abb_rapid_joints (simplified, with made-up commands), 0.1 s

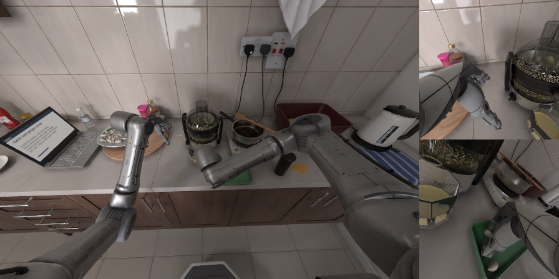R joints 74 33 -97 120 49 -105 153, 543 -75 9, 0 0 -100, 70 -72 0, 11, tips 17 32 123, 18 70 123, 6 47 80, -11 44 71. L joints 31 12 -3 112 24 -92 42, 686 177 132, 8 -50 -86, -99 -15 -1, 101, tips 9 7 134, 25 -110 136, 6 -110 136, -11 -110 132. Torso joints 794. Base. Head -3 43. Camera 140 -3 598, 73 -4 -68, -5 -100 0
T_ROB_R: MoveAbsJ [73.6,32.8,-97.0,119.8,48.7,-104.9,152.8], v10, fine, tool0;
T_ROB_R: g_MoveTo 10.6;
T_ROB_R: Set_thumb [16.5,31.6,122.6];
T_ROB_R: Set_index [18.2,70.0,123.4];
T_ROB_R: Set_middle [6.4,46.8,80.1];
T_ROB_R: Set_ring [-10.6,43.6,70.9];
T_ROB_L: MoveAbsJ [30.5,12.3,-3.4,111.5,23.9,-91.7,42.3], v10, fine, tool0;
T_ROB_L: g_MoveTo 100.9;
T_ROB_L: Set_thumb [9.2,7.2,133.7];
T_ROB_L: Set_index [24.7,-109.9,135.6];
T_ROB_L: Set_middle [6.0,-109.7,135.5];
T_ROB_L: Set_ring [-11.2,-110.1,131.5];
Set_torso [793.9];
Set_base [0.0,0.0,0.0];
Set_head [-2.9,42.9];

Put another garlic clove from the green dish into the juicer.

T_ROB_R: MoveAbsJ [73.4,32.8,-97.1,119.9,48.4,-104.8,153.0], v10, fine, tool0;
T_ROB_R: g_MoveTo 10.7;
T_ROB_R: Set_thumb [16.6,31.2,122.6];
T_ROB_R: Set_index [18.1,69.9,123.3];
T_ROB_R: Set_middle [6.3,47.0,79.7];
T_ROB_R: Set_ring [-10.6,43.4,70.1];
T_ROB_L: g_MoveTo 100.8;
T_ROB_L: Set_thumb [9.5,8.1,133.6];
T_ROB_L: Set_index [24.6,-109.7,135.7];
T_ROB_L: Set_middle [6.0,-110.4,135.5];
T_ROB_L: Set_ring [-11.2,-110.4,131.6];
Set_base [0.0,0.2,0.0];
